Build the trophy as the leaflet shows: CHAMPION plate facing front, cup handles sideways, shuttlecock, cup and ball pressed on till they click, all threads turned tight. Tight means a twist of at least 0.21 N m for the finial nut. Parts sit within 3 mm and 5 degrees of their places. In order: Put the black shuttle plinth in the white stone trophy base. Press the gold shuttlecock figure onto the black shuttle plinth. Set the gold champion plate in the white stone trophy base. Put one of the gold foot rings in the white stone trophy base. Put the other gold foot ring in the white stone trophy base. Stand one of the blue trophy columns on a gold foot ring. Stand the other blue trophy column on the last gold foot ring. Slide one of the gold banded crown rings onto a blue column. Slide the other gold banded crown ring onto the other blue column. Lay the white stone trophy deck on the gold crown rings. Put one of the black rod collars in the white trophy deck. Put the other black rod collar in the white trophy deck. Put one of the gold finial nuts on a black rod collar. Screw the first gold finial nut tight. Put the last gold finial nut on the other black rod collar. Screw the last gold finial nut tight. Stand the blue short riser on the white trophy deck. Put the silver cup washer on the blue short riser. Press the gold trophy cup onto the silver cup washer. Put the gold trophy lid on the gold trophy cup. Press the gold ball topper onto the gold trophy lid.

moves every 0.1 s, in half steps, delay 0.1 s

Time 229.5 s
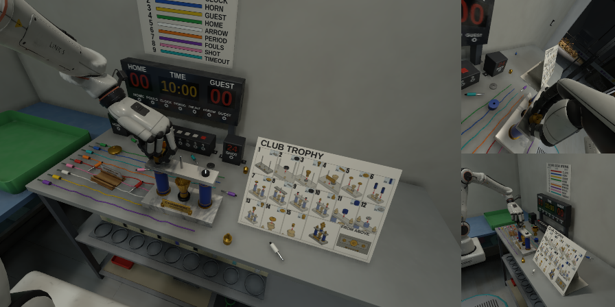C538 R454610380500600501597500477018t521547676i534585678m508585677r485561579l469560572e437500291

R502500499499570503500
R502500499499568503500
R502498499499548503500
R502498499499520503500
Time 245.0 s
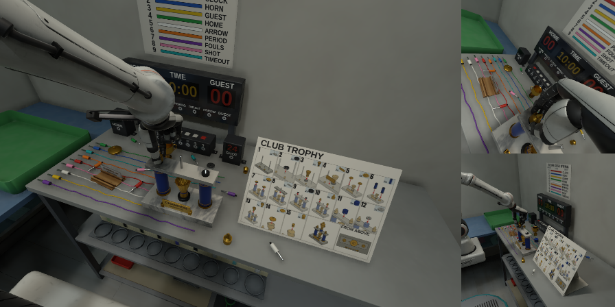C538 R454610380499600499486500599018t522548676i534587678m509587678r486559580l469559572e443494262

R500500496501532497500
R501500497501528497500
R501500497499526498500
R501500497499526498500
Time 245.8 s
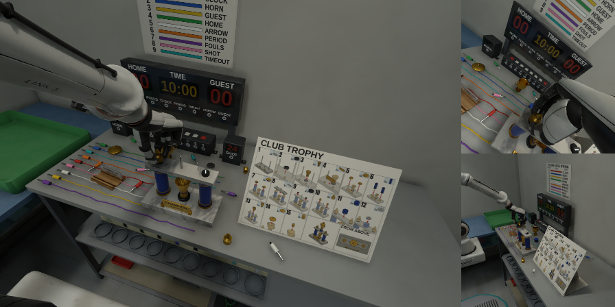C538 R454610380499600500529500596018t522548676i534587678m509587678r485561579l469560572e442494258

R501500497499534498500
R501500497499536498500
R501500497500548500500
R503500497500562500500
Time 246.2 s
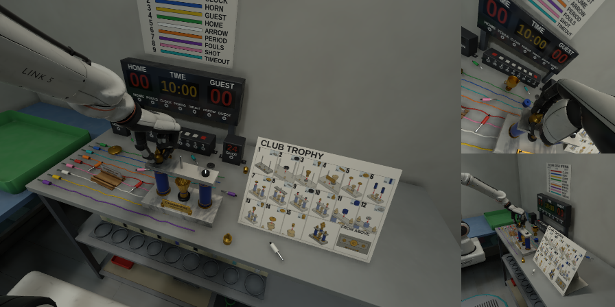C538 R454610380499600500554500584018t522548676i534587678m509587678r485561579l469560572e442494259

R504498499499568498500
R502500499499568498500
R502500499497568499500
R502498499498570501500
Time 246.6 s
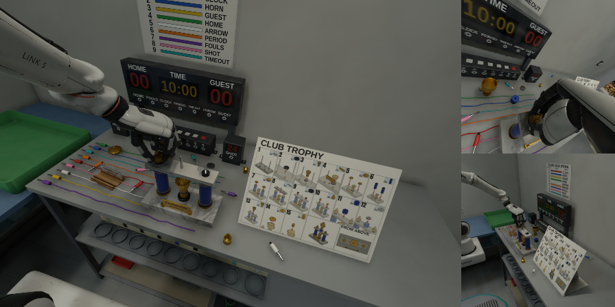C538 R454610380500600501589500546018t522547676i534586678m509586678r485561579l469560572e441495269

R502498499498570501500
R504500499498570501500t499515496i498493498m500495498
R504500499498568501500
R504498499498568501500
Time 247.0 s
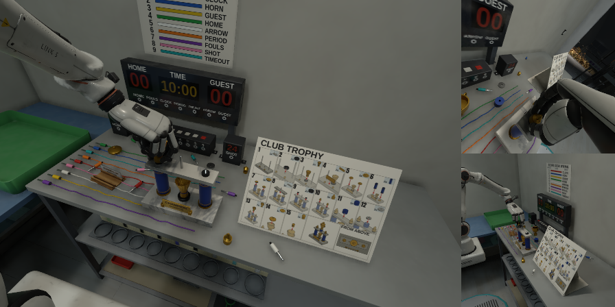C538 R454610380500600501600500494018t521546677i534586678m509586678r485561579l469560572e438498284

R504500499496570501500
R504500499496570501500
R504498499498568501500
R503498497499564503500
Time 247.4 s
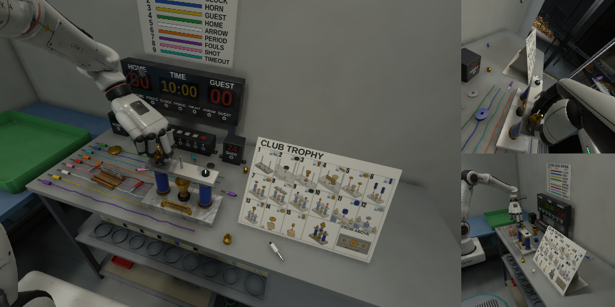C538 R454610381501600500583500444018t520546677i534585678m509586678r485561579l469560572e436504299

R503500497499542503500
hold
hold
R503498497t501512496i499495498m500496498
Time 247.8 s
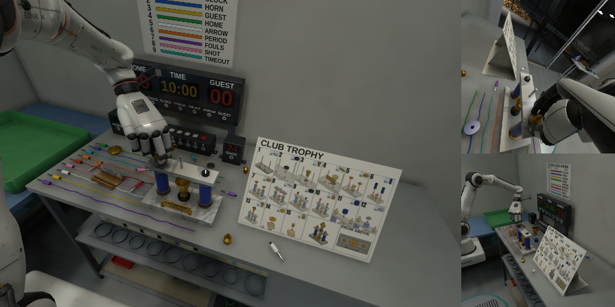C538 R454610381500600500566500425018t520546677i534585678m509586678r485561579l469560572e438508307

Rt500505499i500498500m500498500
R503498497501490502500t500499500i500501500m500501500
R500498496501478502500t500499500i500502500
R500500496501454502500t500499500i500503500m500502500
R500500496500430500500t500499500i500503500m500503500
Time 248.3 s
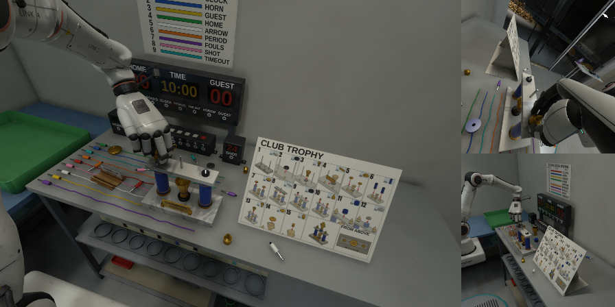C538 R454610380500600500571500430022t520543677i534586678m509587678r485561579l469560572e437507305

R500498496500418500500t500496500i500505500m500506500r500499501l500499501
R500496496500416500500t501496500i500505500r500498506l501498505
R501496497500416500500t501497499m500503500r500498505l500498504
R500496496501418502500t501500500r500498509l501498508
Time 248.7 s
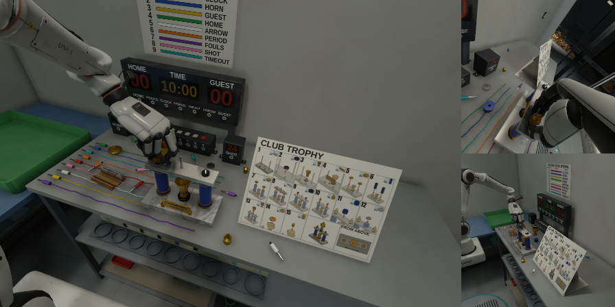C538 R454611380500600499598500480031t520540677i534591678m509592678r485559581l469558573e437500291

R500498496501418502500t501501500r500500506l501499505
R500498496503418501500r500500505l501500504
R501496497503418501500r500500503l501500502
R501496497503420501500r500500503l500500502
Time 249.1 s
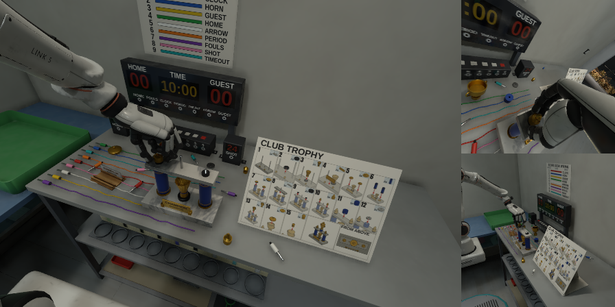C538 R454611380500600499591501542032t521540677i534593678m509593678r486558590l469557581e440495273

R501496497503430501500l500500502
R501496497503440501500r500499502l500500502
R501496497503446501500l501499501
R504496499503456503500l501499501
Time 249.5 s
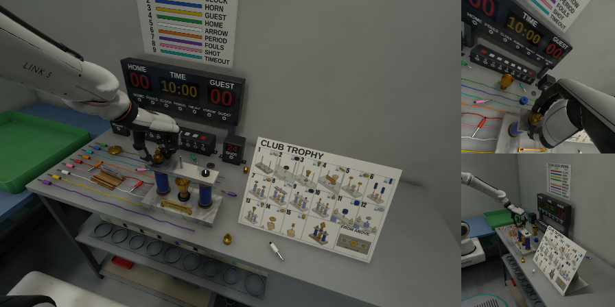C538 R454611380500600498556501583032t521540677i534593678m509593678r486558593l469557583e442494261

R504496499503468503500l501499501
R503496501503474501500
R502496499503474501500
R502498499501474502500
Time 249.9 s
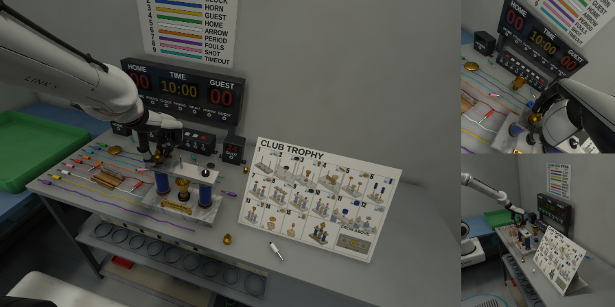C538 R454610379500600499531501595032t521540677i534593678m509593678r486557594l470555585e442494258

R502498499501474502500
R503498501500474500500
R504498500502474499500
R502498499501474502500
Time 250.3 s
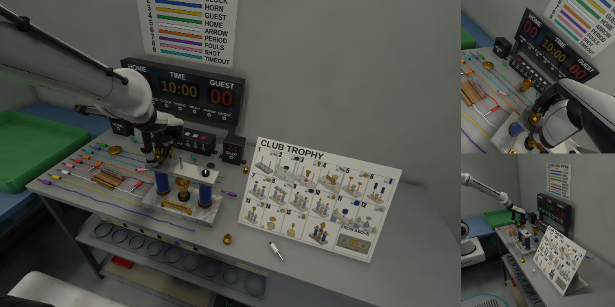C538 R455610379500600499511501599032t521540677i534593678m509593678r486557594l470555585e442494258

R502498499501474502500
R502498499501474502500
R502500499501474502500
R502500499501468502500
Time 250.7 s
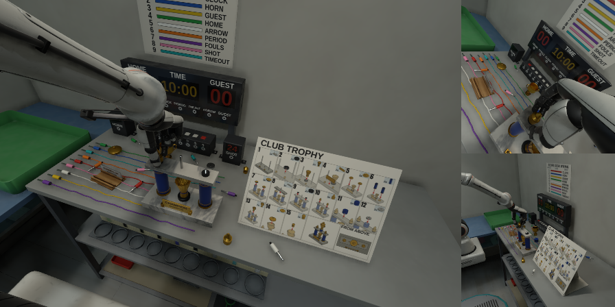C538 R455610380500600500491500600032t521540677i534593678m509593678r486557594l470555585e442494260

R502498499500458500500
R502498499500454500500
R502500499499450503500
R502500499499438503500
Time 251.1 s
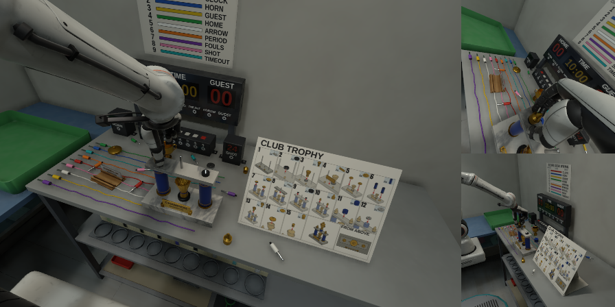C538 R455610380501600501462500593032t521540677i534593678m509593678r486557594l470555585e444495266

R503500501498424501500
R503502501498422501500
R502502499496418501500
R504500499496418501500
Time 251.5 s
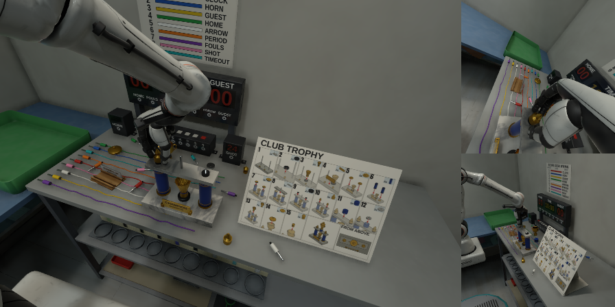C538 R455610381501600501420500561032t521540677i534593678m509593678r486557594l470555585e450497279

R502500499496420501500
R502502499496420501500
R502502499496428500500t500505500i500496500m500496500
R501502497496450500500t500506500i500495500m500495500
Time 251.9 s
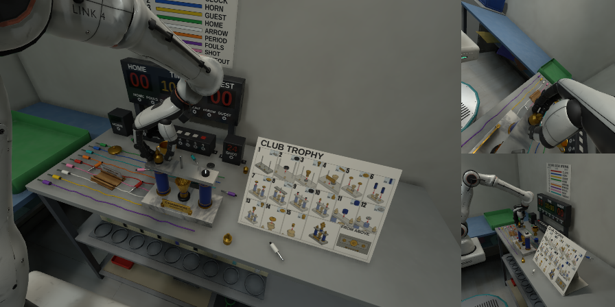C538 R455610381499600502400499502032t521540677i534593678m509593678r486557594l470555585e456503296

R501500497496472500500i500494500m500495500
Rt500505500i500494500m500495500
R501500497497498499500t500505500i500499500m500501500
Rt500502499i499497499m500498499
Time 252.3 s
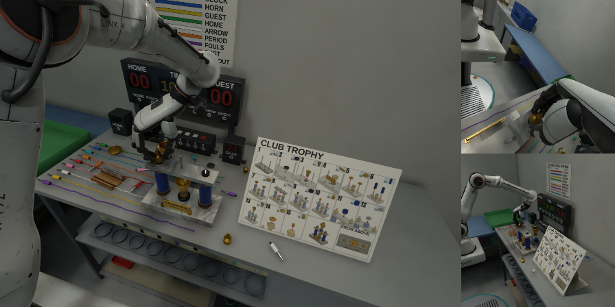C538 R455610381499600501403499477022t521546677i534588679m509588678r486557594l470555585e457507302

Rt501511496i499493497m500494497r500501497l500501498
R503500497499508498500t502520493i498488496m499489496r500500496l501500496
R502500495499532498500t502524492i498487496m499488495r500500496l501501496
R502498495500554500500r500500496l501501496
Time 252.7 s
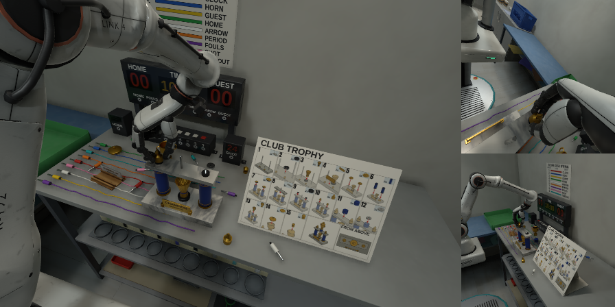C538 R455610381500600500402500479019t521547676i534587678m509588678r486557591l470556583e457507302

R502498495502562499500t504523492i498488496r500500496l501501496
R503498497502564499500r500501496
R503498497502566499500r500501496l500501497
R500498496504564499500t506522493r500501496l500501497
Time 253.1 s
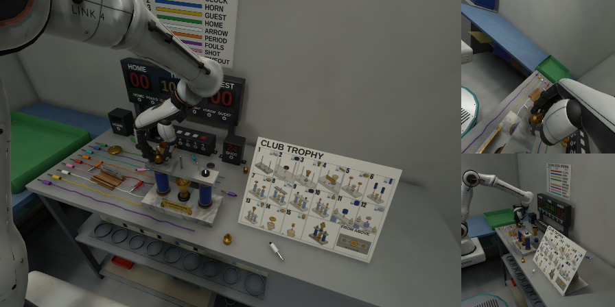C538 R455610381500600499403500523017t519549676i534586678m508587677r486557586l470557578e455501292

R500498496504566499500
R503498497504566499500r500501496l500501497
R503498497504564499500
R501498497504562499500
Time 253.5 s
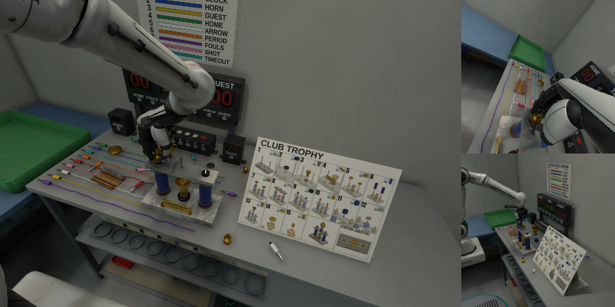C538 R455610380499600499425500567016t519549676i535586678m508587677r486558582l470558574e450497279

R501498497503564497500t507522493i497488496r499502499l500501499
R501498497503562497500
R503498497501552497500
R503498497501544497500
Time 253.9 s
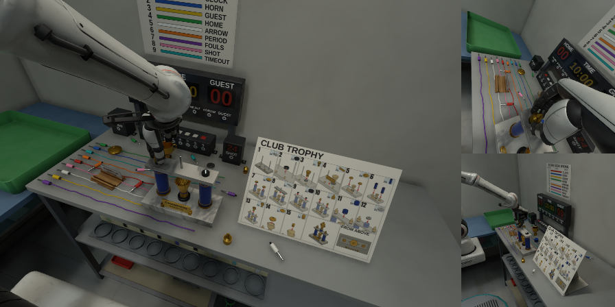C538 R454610380499600499464500593016t519549676i535586678m508587677r486560580l469560573e445495266

R503498497501540497500
R503498497501534497500
R504498499501530497500
R504498499501528497500
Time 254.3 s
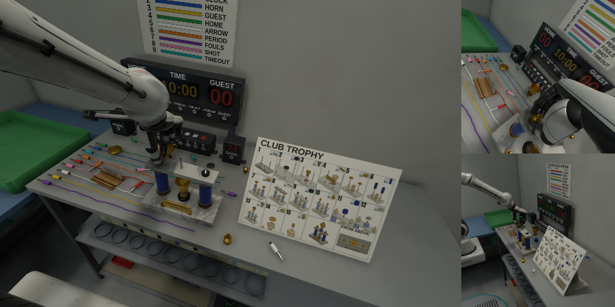C538 R454610380499600500493500600016t519549676i535586678m508587677r486560580l469560572e442494260

R504498499499526498500t509522493i496487496r500501499
R504498499499526498500
R504498499499526498500
R506498498499528498500
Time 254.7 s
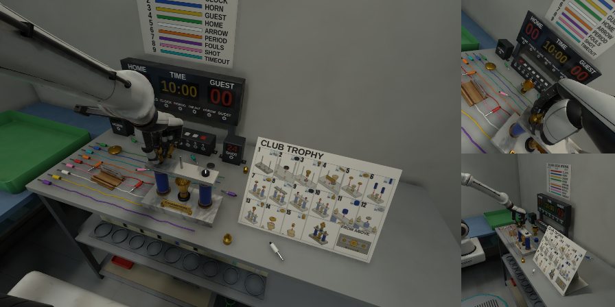C538 R454610380499600500514500599016t519549676i534586678m508587677r486561579l469560572e442494258

R506498498499528498500
R505498496499528498500
R505498496500532500500
R506498498499540498500
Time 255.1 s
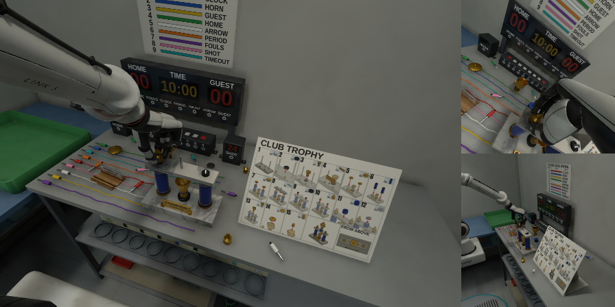C538 R454610380499600500533500594016t519549676i534586678m508587677r486561579l469560572e442494258

R504498499499546498500
R506498498499536498500t510522492
R506498498499518498500
hold
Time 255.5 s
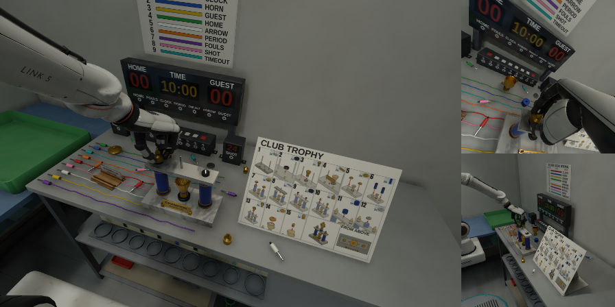C538 R454610380499600501557500582016t519549676i534586678m508587677r486561579l469560572e442494260

hold
R505498496497530499500t512523492
R505498496498556501500
R506498498500542500500
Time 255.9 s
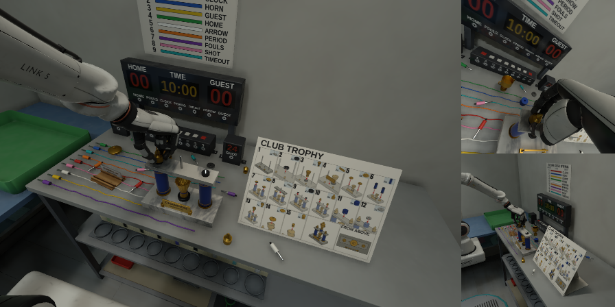C538 R454610380500600500565500576016t519549676i534586678m508586677r486561579l469560572e442494262

R505498496499516498500
R505498496
hold
R505498496498506501500
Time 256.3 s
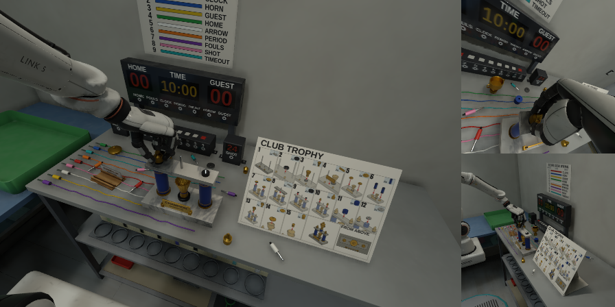C538 R454611380500600501578500563017t519548676i534586678m508586677r486561579l469560572e442494266

R505498496498532501500
R505498496498554501500
R505498496497542499500
R505498496
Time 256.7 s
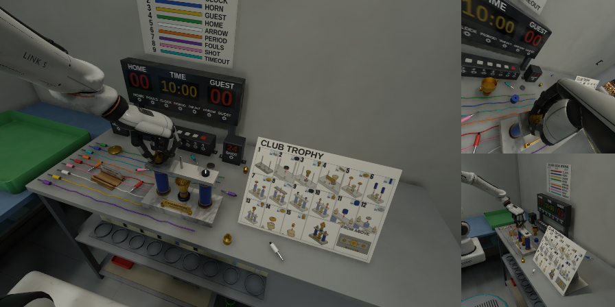C538 R454610380499600501588500547017t519548676i534586678m508586677r486561579l469560572e441495271

hold
Rt513524492i497487495
R504498494500506500500
R505498496500522500500
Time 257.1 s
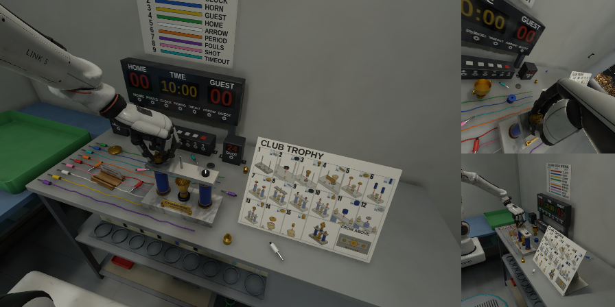C538 R454611380500600500591500541017t519548676i534585678m508586677r486561579l469560572e440495273

R505498496498540501500
R505498496498548501500
R505498496498546501500
R504498494498530501500
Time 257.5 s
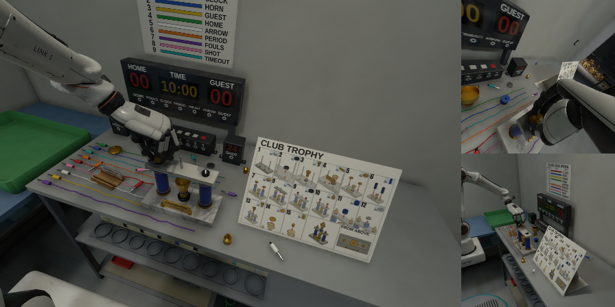C538 R454611380500600501598500519017t519548676i534585678m508586677r486561579l469560572e439497279

hold
R504498494
hold
Rt511519494i497491497m500492497
Rt504506498i499497499m500497499
R504496494t500499500i500501500m500501500
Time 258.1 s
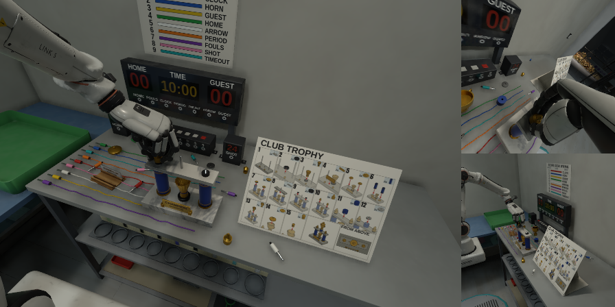C538 R454611380499600500600501508017t519547676i534585677m509587677r486561579l469560572e438497283

Rt500499500i500502500m500501500
R502494495500504500500t501499500i500502500m500502500
Rt501499500i500502500m500503500
R501494497t501495500i500505500m500506500r500499502l500499502
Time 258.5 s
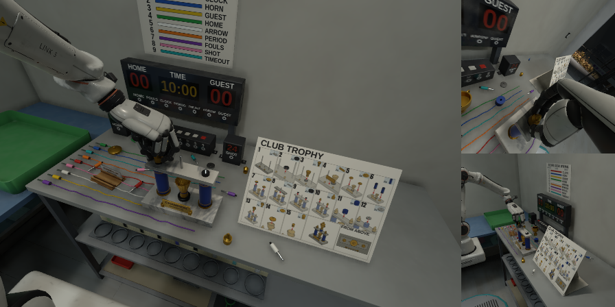C538 R454610380500600500600500506023t519544676i534588678m509588677r486561579l469560572e438497283

R501476497t502491500i500508500m500508500l500500504
R501454497t502493500m500506500r500497509l500498505
R503436497500496500500i499504500r500498506l501497508
R508432493500492500500r500499504
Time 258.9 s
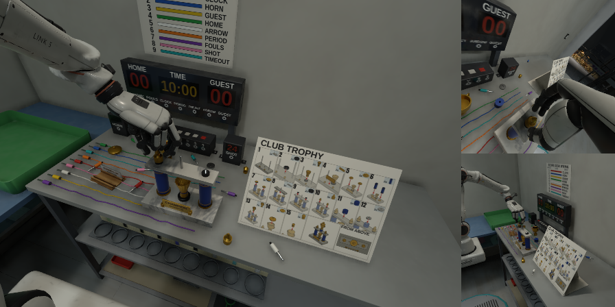C538 R454603380500600500600500506039t521536677i534595678m509596677r486558585l468558577e438497280

R527444481500482500500r500500503l501500504
R548466468497470499500l501500502
R559484459497466499500t500501500r500500503l501500502
R562494456500466500500r500500503
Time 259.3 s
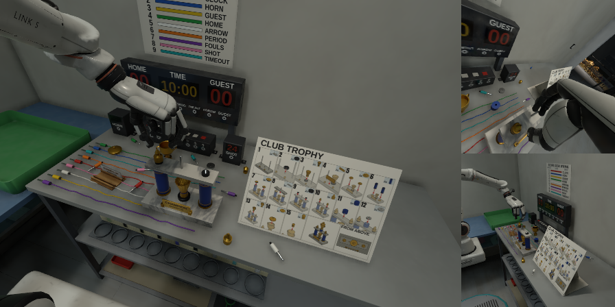C538 R461593375500600499597500524039t521536676i533596678m509596677r486558589l469556582e441495268

R565500452502464499500r500500503l501499502
R566504454502464499500r500500503
R566506454502464499500r500499502
R566510454502466499500
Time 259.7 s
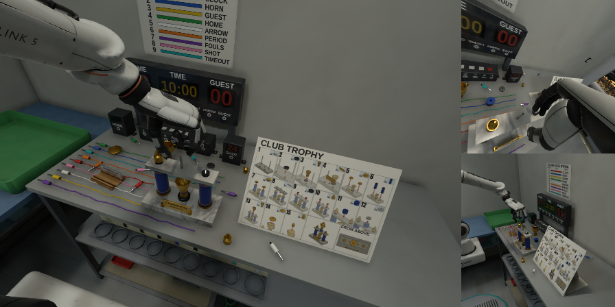C538 R475593366499600500587501550038t521537676i533596678m509596677r486558593l470555585e442495250

R564514455499466498500
R560516457499466498500
R555518461502468499500
R549518465502474499500
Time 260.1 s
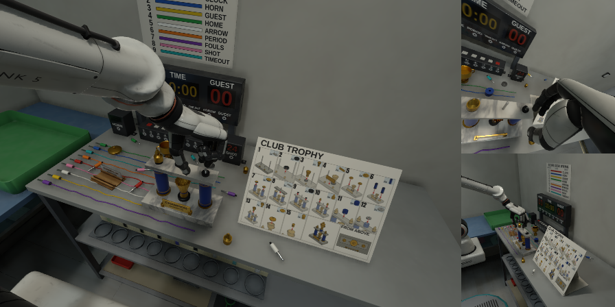C538 R488597356499600499570501571038t521537676i533596678m509596677r486557594l470555585e435497239

R543518472501478497500
R539520474501478497500
R535520475500480500500
R533522476500480500500
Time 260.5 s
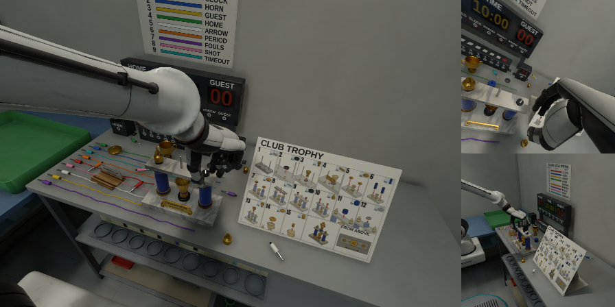C538 R497601350500600500556500583038t521537676i533596678m509596677r486557594l470555585e430497240

R532526478500480500500
R530530479500478500500
R530532479499478498500
R529534480501478497500
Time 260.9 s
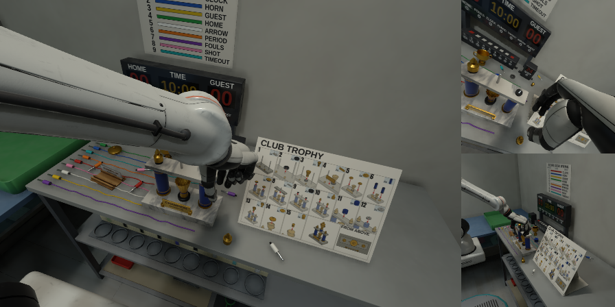C538 R504607346499600500542501591038t521537676i533596678m509596677r486557594l470555585e431496247

R527542481500476500500
R527548481500474500500
R526558483502470499500
R522568485502466499500
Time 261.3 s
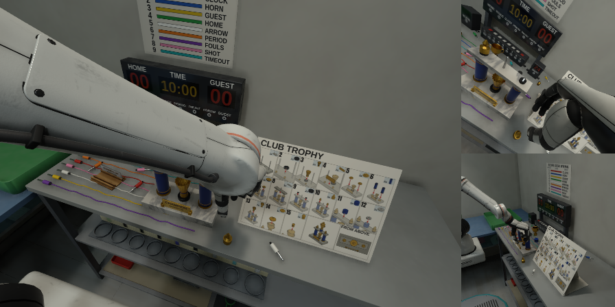C538 R510616342500600500524500597038t521537676i533596678m509596677r486557594l470555585e438494256

R517572489500464500500
R510570494500466500500
R505562496500474500500
R503550497499484498500
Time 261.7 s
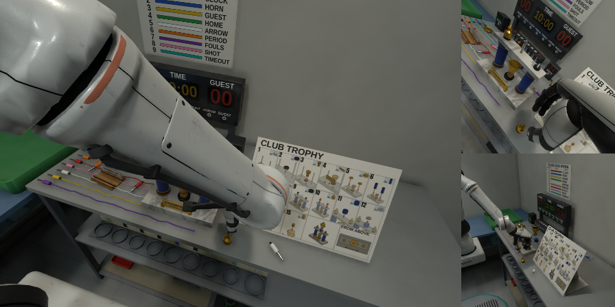C538 R513632340500600500498500600038t521537676i533596678m509596677r486557594l470555585e455495267

R499528498
R497510499502498499500
hold
R499498498500500500500
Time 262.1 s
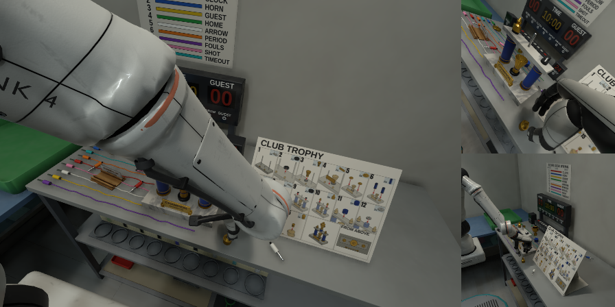C538 R514638340500600501493499600038t521537676i533596678m509596677r486557594l470555585e462497271

hold
hold
R498518501
R498544501
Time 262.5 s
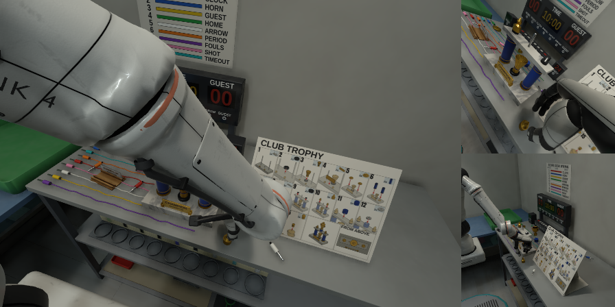C538 R514638340500600501493500600038t521537676i533596678m509596677r486557594l470555585e462497271

R498560501
R497562499
R497554499
R499540498
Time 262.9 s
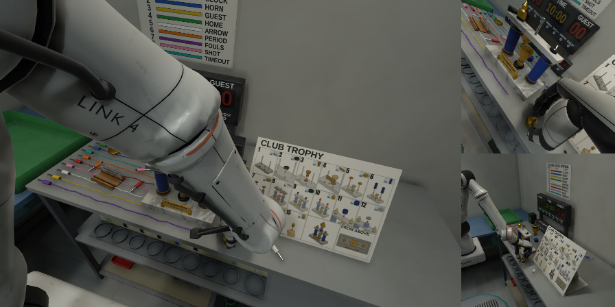C538 R513651340499600500493500600038t521537676i533596678m509596677r486557594l470555585e471501277

R500522500
hold
R499500498
hold
hold
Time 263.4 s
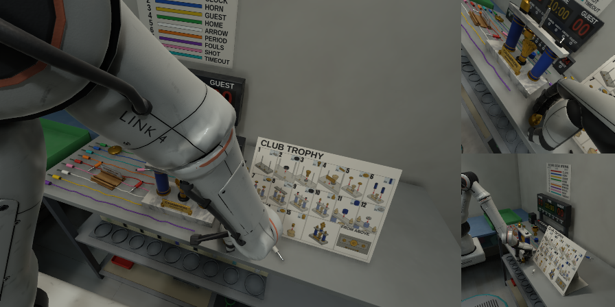C538 R513655340500600500493500600038t522537676i533596678m509596677r486557594l470555585e475503279

Rt500504500i500496500m500496500
R499498498
Rt500504500i500496500m500496500
R498500501t500504500i500496500m500496500
Rt500504500i500496500m500496500
